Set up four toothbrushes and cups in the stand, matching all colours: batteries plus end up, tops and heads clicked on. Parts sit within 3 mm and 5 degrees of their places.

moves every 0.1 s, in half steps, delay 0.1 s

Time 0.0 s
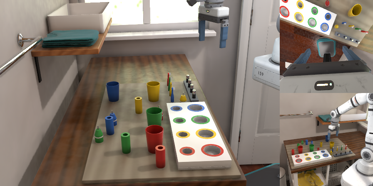C523 R565571524501600500458500591110e639462552

hold
B501500495
B505500484
B509500465
R496502502 B514499446
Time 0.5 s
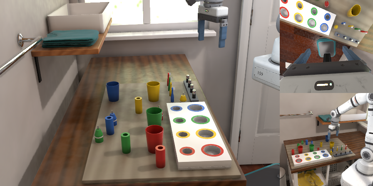C523 R563571526500600500460500592110e637462552

B517499428
R499500503 B519498414
B520498405
B521497401
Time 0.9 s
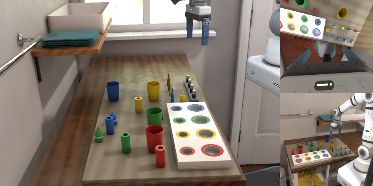C523 R551571541501600500476500597110e628462554

B520496405
B517495415
B512495428
B509492450
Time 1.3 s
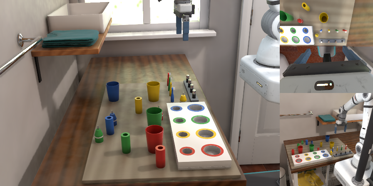C523 R542571560501600500496500600110e620462558

R500500500 B504491474
hold
R502498495
hold
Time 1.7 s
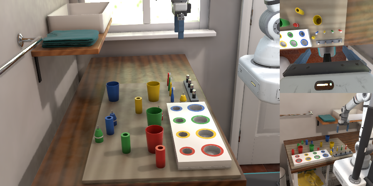C523 R541571564501600500499500600110e619462558

R500500500
hold
hold
R492490497 B500500500
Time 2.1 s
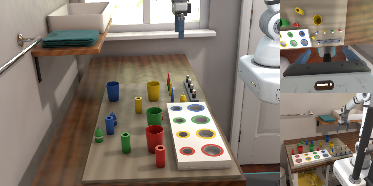C523 R541571564501600500500500600110e619462558

R478484490500500500462
R452490480
R431504472
R421522469
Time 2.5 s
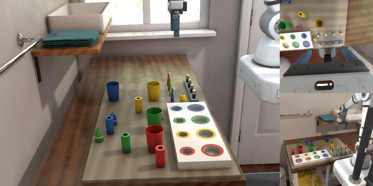C523 R532570560501600500500500600094e612464558

R426540471
R439560475
R448578477499502503500
R460592483
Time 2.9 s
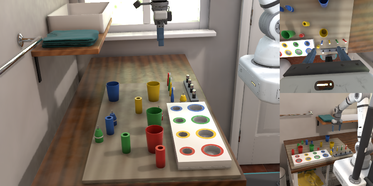C523 R518581555501600500500500600072e595470556

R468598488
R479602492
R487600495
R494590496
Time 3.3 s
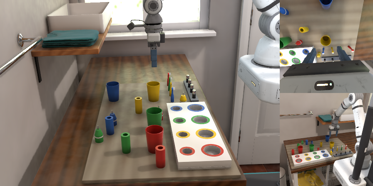C523 R514600553500600500500500600072e583476556

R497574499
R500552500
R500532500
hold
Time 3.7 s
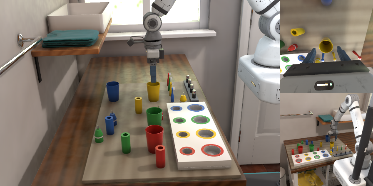C523 R513615553500600500500500600072e572484555

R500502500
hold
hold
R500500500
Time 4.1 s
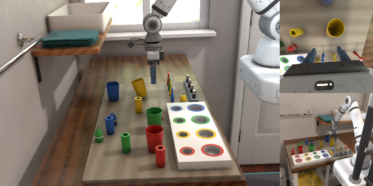C523 R513615553500600500500500600072e572484555

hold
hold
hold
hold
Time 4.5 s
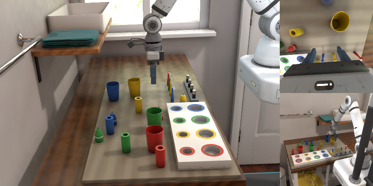C523 R513615552500600500500500600072e572484555

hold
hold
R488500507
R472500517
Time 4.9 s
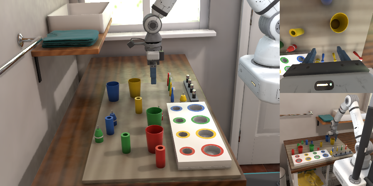C523 R513615553500600500500500600072e572484555

R447502532
R429502542
R425502544
R436502537
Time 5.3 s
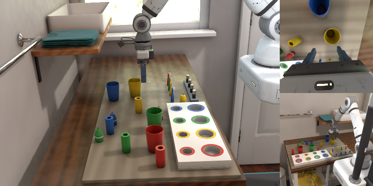C523 R499615560500600499500501600072e565490559

R455500527
R472500517
R486500508
hold
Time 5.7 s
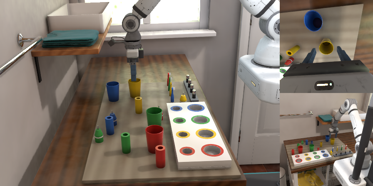C523 R492616564500600500500500600072e561494561

hold
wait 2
R505506498
R510516498
R510530498502500499500
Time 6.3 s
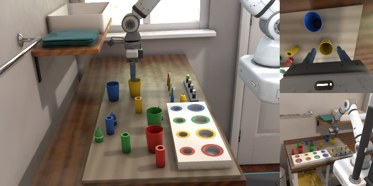C523 R493617564500600500500500600072e561494561

R504538500
R500532500
R500522500500500500480
R500510500
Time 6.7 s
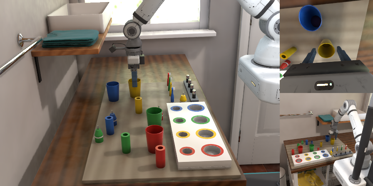C523 R494623564500600500500500600072e558498561

R500504500
hold
hold
hold
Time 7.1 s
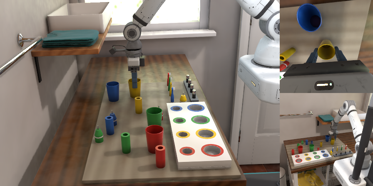C523 R494624564500600500500500600055e558498561

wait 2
R503484497
R507468490
R520452467
R536450443
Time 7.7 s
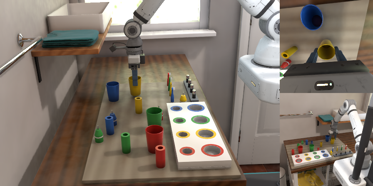C523 R495619561500600500500500600055e561494560

R548458422
R556472410
R558484404
R557490402
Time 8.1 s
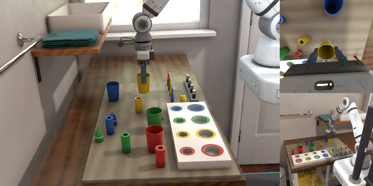C523 R506612544500600501500499600055e570486550

R559494402
R559496402
R559496402
R559496402
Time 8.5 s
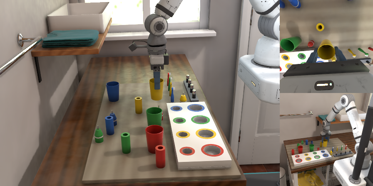C523 R519611523500600501500499600055e577482540

R558494404
R558494404
R559494402
R559494402
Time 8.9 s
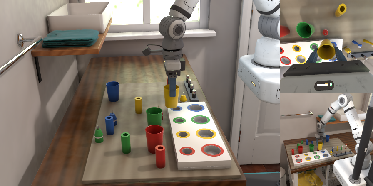C523 R531610503500600501500499600055e584480530

R560496403
R560496403497500499500
R559496402
R556498405
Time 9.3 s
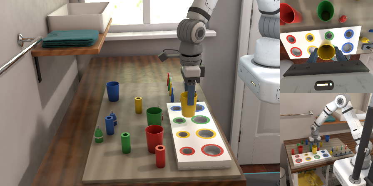C523 R543609483500600501500499600055e590480521

R550508416
R540518432
R523524459
R510524483
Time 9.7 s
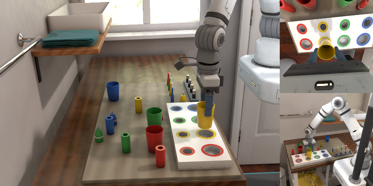C523 R552613469500600501500499600055e593482512

hold
R500504500
R500500500
hold
hold
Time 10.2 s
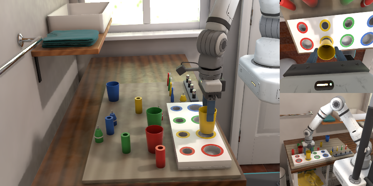C523 R552614468500600500500500600055e592483511

hold
R501508502
R499520503
R499528503
R498528501
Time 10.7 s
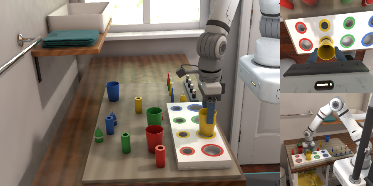C523 R552618468500600500500500600055e591485510

R500526500
R500522500
R500514500
hold
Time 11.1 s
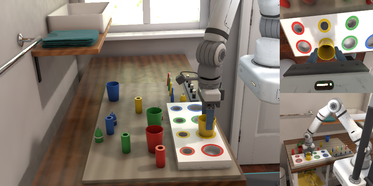C523 R552622468500600500500500600055e589488508

hold
R500500500
hold
hold
hold
R500500500500500500512
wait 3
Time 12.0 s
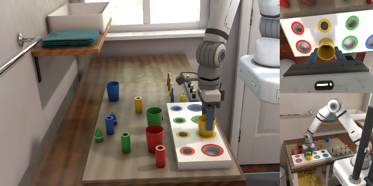C523 R552622468500600500500500600063e589488508

hold
hold
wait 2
R500486500
R498470501
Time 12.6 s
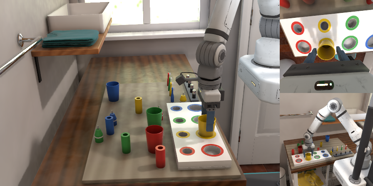C523 R552622468500600500500500600067e589488508

R495446504
R490432507
R478440514
R463464521500500500505
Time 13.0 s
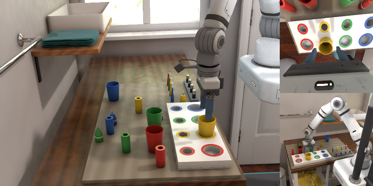C523 R550611469500600500500500600067e593483513

R441490530
R424506540
R414514547
R410514549
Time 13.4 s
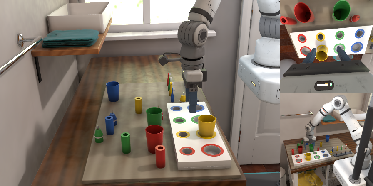C523 R537609476500600500500500600072e588482517

R410516549
R411514546
R422514541
R438516532
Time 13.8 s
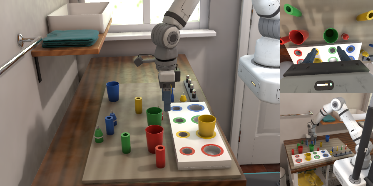C523 R519612486501600500500500600072e577488521

R463518521
R483516510
hold
R500502500
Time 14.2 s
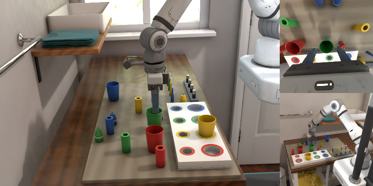C523 R512616490500600500500500600072e571493522

R500500500
hold
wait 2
R500508500
R500518500
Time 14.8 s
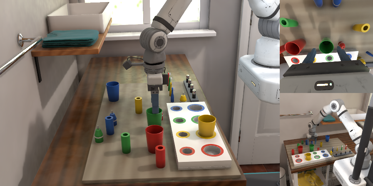C523 R512616490500600500500500600072e571493522

R500532500
R500538500
R500532500
R500520500501500502480
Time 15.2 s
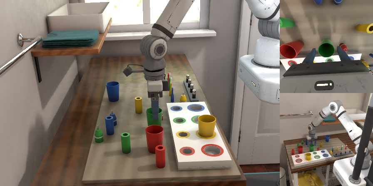C523 R512623490500600500500500600072e568497521

R500508500
R502504499
hold
hold
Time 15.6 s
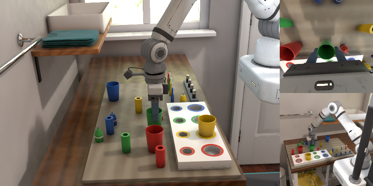C523 R512624490499600500500500600055e568497520

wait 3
R503484501
R509466500
R529446502
R554440503
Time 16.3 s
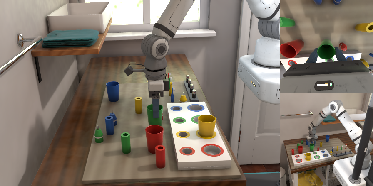C523 R514618490499600500500500600055e572493522

R582448503
R603466505
R612482507
R612494507499500498500
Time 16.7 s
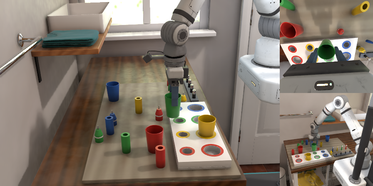C523 R534610491499600500500500600055e585481524

R603504505
R585512504
R554518503
R525520502
